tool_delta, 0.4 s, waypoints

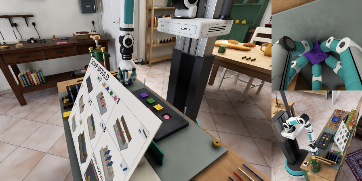R -54 409 793, 0 100 0, -64 0 -76, 33, tips 0 -24 147, 23 -7 147, 13 20 147, -14 20 146, -22 -7 146. Base. Camera 441, 0 52 86, 100 0 0

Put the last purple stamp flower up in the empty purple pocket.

R500500485500500500485t500512495i485504493m494487494r508488493l512504494 B500500500
